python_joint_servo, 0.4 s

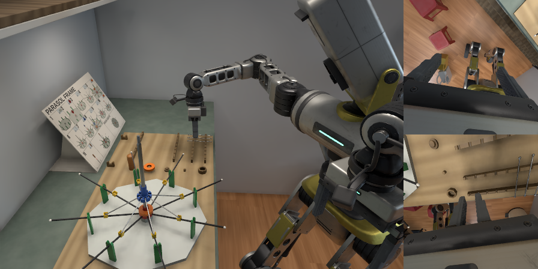R joints 85 112 -90 113 99 -83 26, 250 -486 134, 1 16 -99, -43 -89 -15, 19. L joints 119 58 -82 129 123 -104 77, 282 199 321, 0 0 -100, 0 -100 0, 110. Torso joints 367. Base. Camera 650 372 701, -38 -77 -52, -90 43 3
right.servo_j([1.477, 1.947, -1.579, 1.974, 1.724, -1.453, 0.452])
right.gripper.move(0.019)
left.servo_j([2.077, 1.009, -1.432, 2.251, 2.154, -1.821, 1.338])
left.gripper.move(0.110)
torso.move(0.367)
base.move(0.000, 0.000, 0.000)

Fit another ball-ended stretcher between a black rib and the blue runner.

right.servo_j([1.435, 2.053, -1.671, 1.838, 1.601, -1.392, 0.237])
left.servo_j([2.077, 1.009, -1.432, 2.251, 2.153, -1.821, 1.338])
